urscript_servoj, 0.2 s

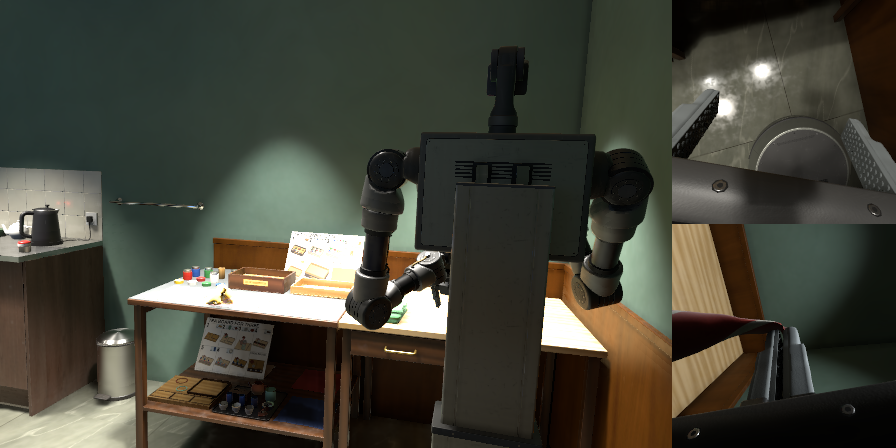R joints 32 6 -21 135 -17 -84 -58, 579 -114 1352, 95 23 -19, 18 5 98, 2. L joints 3 10 -41 127 13 -99 7, 394 86 1001, 37 -17 -91, -41 -91 0, 104. Torso joints 944. Base. Camera -1105 62 1423, 96 27 -12, 28 -96 3
servoj([0.5573, 0.1031, -0.3668, 2.3542, -0.2898, -1.4721, -1.0123]) # right
rq_move(250) # right
servoj([0.0460, 0.1820, -0.7159, 2.2112, 0.2232, -1.7263, 0.1184]) # left
rq_move(14) # left
set_torso([0.944])
set_base([0.000, 0.000, 0.0000])

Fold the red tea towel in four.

servoj([0.5644, 0.1055, -0.3709, 2.3501, -0.3061, -1.4741, -0.9896]) # right
rq_move(247) # right
servoj([0.0432, 0.1802, -0.7107, 2.2109, 0.2267, -1.7251, 0.1098]) # left
set_base([-0.001, 0.000, -0.0147])
